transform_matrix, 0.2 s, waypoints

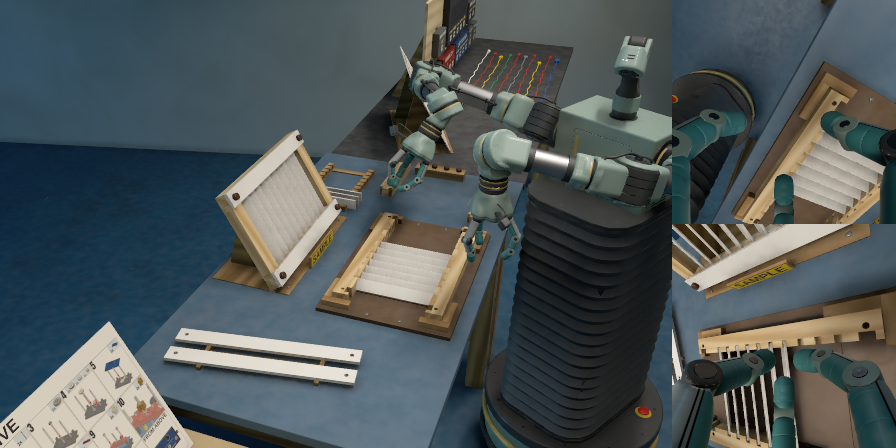R 466 -364 997, 57 -14 -81, -78 20 -59, 18, tips 0 -17 147, 15 9 147, -14 8 146. L 586 42 1031, 0 0 -100, 100 -4 0, 68, tips 0 42 147, 37 -21 146, -36 -21 146. Base. Camera 1714 896 1886, -55 -67 -50, -77 64 0
right matrix: -0.243 -0.782 0.574 0.466 -0.970 0.200 -0.138 -0.364 -0.007 -0.590 -0.808 0.997; gripper: 0.018; thumb: 0.000 -0.017 0.147; index: 0.015 0.009 0.147; middle: -0.014 0.008 0.146
left matrix: 0.038 0.999 0.003 0.586 0.999 -0.038 -0.002 0.042 -0.002 0.003 -1.000 1.031; gripper: 0.068; thumb: 0.000 0.042 0.147; index: 0.037 -0.021 0.146; middle: -0.036 -0.021 0.146
base: 0.000 0.000 0.000

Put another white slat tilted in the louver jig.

right matrix: -0.447 -0.749 0.489 0.464 -0.894 0.376 -0.242 -0.393 -0.003 -0.546 -0.838 1.024; index: 0.014 0.009 0.146; middle: -0.015 0.009 0.147
left thumb: 0.000 0.041 0.147
base: 0.000 -0.001 0.001
